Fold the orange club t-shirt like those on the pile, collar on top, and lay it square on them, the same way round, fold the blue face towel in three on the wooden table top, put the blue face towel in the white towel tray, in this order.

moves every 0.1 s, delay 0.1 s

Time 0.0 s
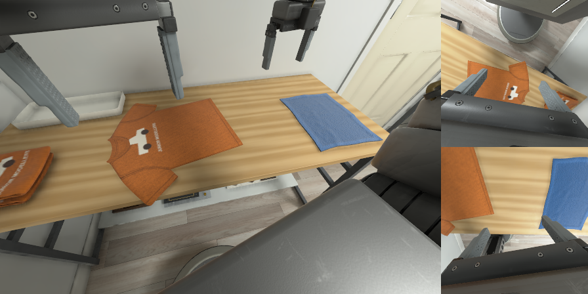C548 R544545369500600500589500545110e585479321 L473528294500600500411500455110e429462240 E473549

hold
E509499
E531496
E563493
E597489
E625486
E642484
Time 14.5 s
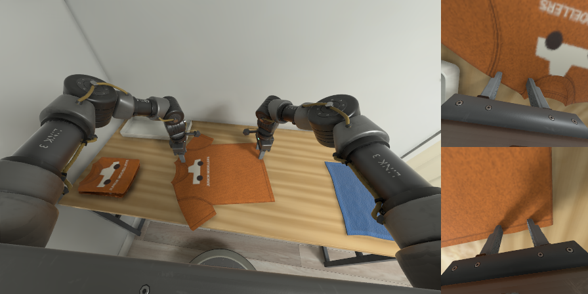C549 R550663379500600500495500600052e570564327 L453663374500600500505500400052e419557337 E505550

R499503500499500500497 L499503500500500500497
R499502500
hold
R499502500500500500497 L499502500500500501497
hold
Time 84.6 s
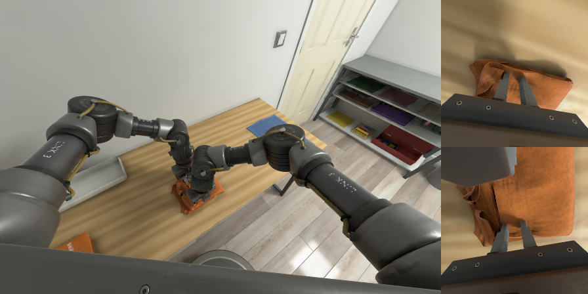C549 R477673323486598511580505560033e543581320 L462673344500600491580505559030e415569335 E505550

R495501497500500500540 L495501496500500500540
R495501496499500500536 L494501496499500500539
R495501496 L494500496
R497501498
hold
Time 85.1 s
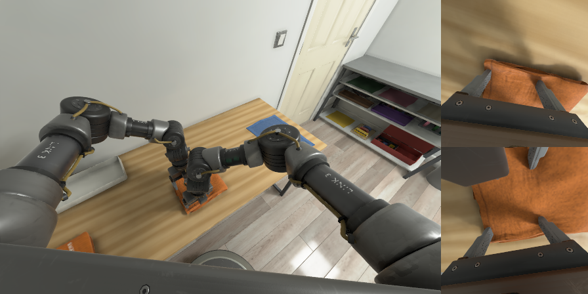C549 R474672321486598511580505560098e540580320 L459672342500600491580505559097e411569334 E505550

R500501500500500501500
hold
hold
hold
R499497499 L499498499
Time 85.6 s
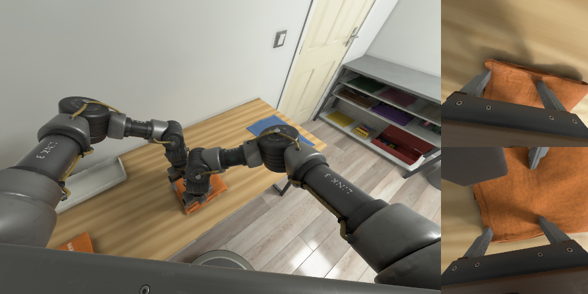C549 R474672321486598512580504560098e539580319 L459672341500600491580505559097e410569333 E505550

R499493499499500501500 L499493499
R499487500499500502500 L499487500499500502500
R500483500498500502500 L500483500e505485504
R502480499497500503500 L503480499497500503500
R505480497496500505500 L504480498496500505500
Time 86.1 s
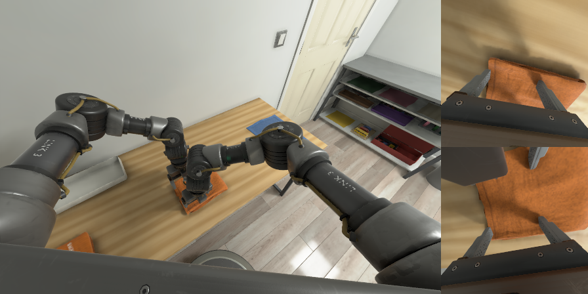C549 R474668320485598510580506560098e541578320 L459668341499600491580506559097e411565334 E505550

R507482497497500505500 L507482496496500506500
R509485497497500505500 L509485496497500505500
R507489497497500504500 L508488496497500504500
R506492497 L505492498
R502496498499500501500 L503496498499500501500
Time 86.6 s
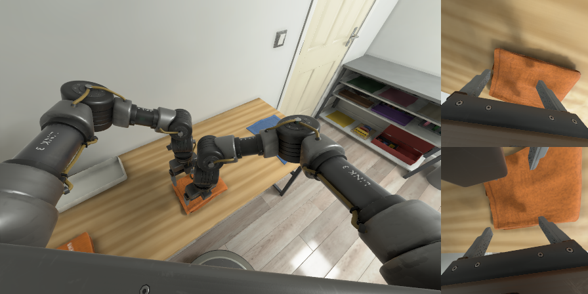C549 R477660319477597505579516559098e551575323 L462660340491598485579516559097e418560336 E505550

hold
R500500500
hold
hold
L500500500 B503500495
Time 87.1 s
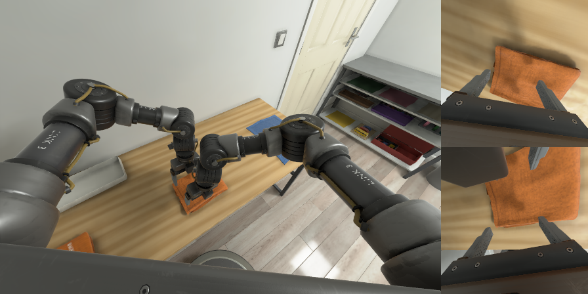C549 R477659318476597504579517559098e552575324 L463659339490598484579517559097e419559337 E505550

B513500482
B527499463
L503502503 B538498447
R504503505 L504502505 B543498439
B542498442
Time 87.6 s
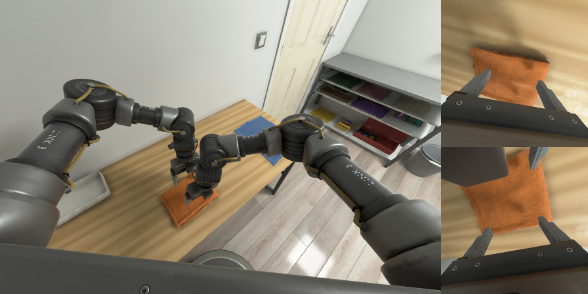C549 R478659319476597504579517559098e550575323 L463659339491598484579517559097e417559333 E505550

B536498450
B524499466
B510500486
R497498497 L497499497
hold
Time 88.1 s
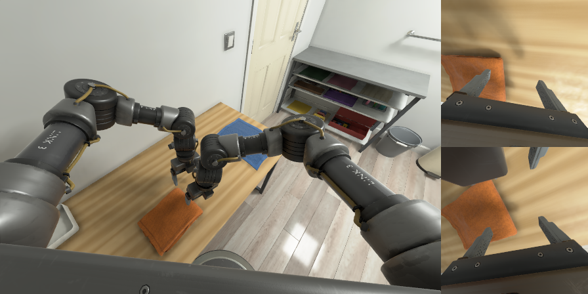C549 R477659318476597503579518559098e552575323 L462659339490598484579518558097e419559336 E505550

hold
hold
hold
hold
hold
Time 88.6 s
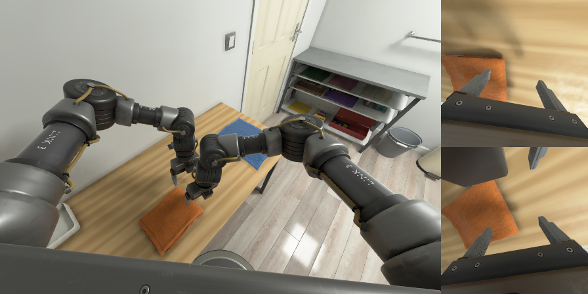C549 R477659318476597504579517559098e552575323 L462659339490598484579517559097e419559336 E505550

R500500499500500500460 L499499499500500500460
R501501499499499501460 L499500499499499501460
R502502499498497503460 L499502499498497502460
R503502498497495504460 L498503497496495504460
R503503498496494505462 L497503495495494505460e512499502
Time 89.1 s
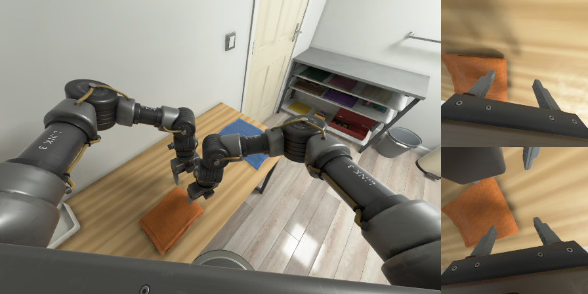C549 R478659318474596502577520560071e554575324 L462659339489598482577520560074e420559337 E505550

R503505497495493506500 L496504494495493506474e516497503
R503507497494493507500 L495506495495492506500e514500502
R502507497494492507500 L495507494494492507500
R501508497494492507500 L495508494494492507500
R500508497495492507500 L495509494494492506500
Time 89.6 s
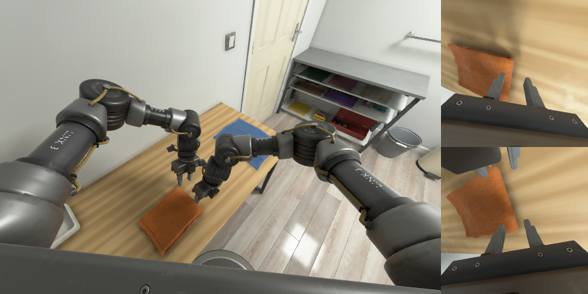C549 R479662317464593489566533567040e562580323 L460662336482594471566534567040e426560338 E505550

R500509497494493507500 L495509493494492506500e515509501
R498510496493496507500 L495510493493495507500e522505500
R497512495492498507500 L495512493492498507500e527509500
R495513493491499508500 L494513493491500508500
R494512492492500507500 L494513493492500507500
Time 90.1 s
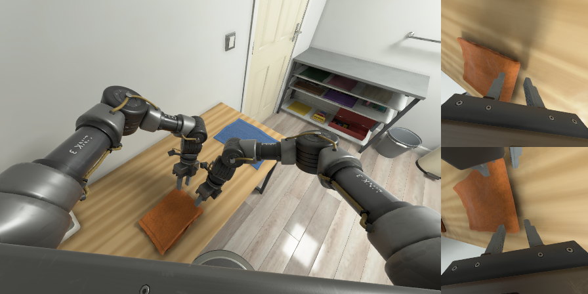C549 R478667315455586475556549567040e566586321 L457667333475587458556549567040e435564338 E505550

R493510492494500505500 L494510493494500505500
R493507492497500503500 L493507492497500503500
R494504493 L494504493
R496502494 L495503494
R498501497
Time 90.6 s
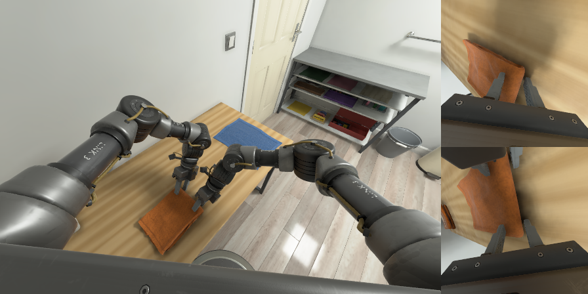C549 R475671311450581469552557564040e567592318 L454671329469582452552557563040e442571336 E505550

hold
hold
R500501500499500500497 L500501500499500500497
R500502500
L501502501500500500497
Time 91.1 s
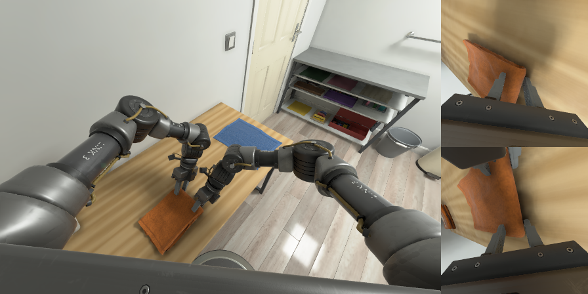C549 R475671311450580469552557563037e566592318 L454672329469582451552557563037e441571336 E505550

R500502500500500500497
L501501501500500500497
R501502501500500500497 L501502501
L501502501500500500497
R501502501500500500497
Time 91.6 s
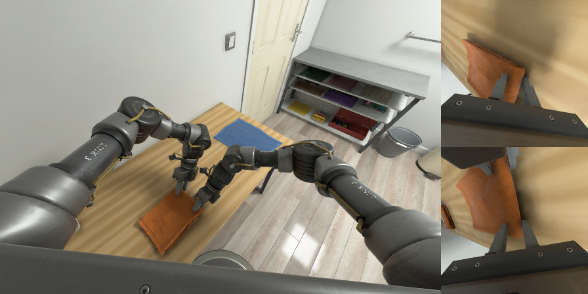C549 R475672311450580468552557563030e566593318 L454672329469582451552557563028e442571336 E505550

R501502502 L501501501500500500497
R501502502500500500497 L501502502
L501501502500500500497
R501502501500500500497 L501502502
L501501501500500500497
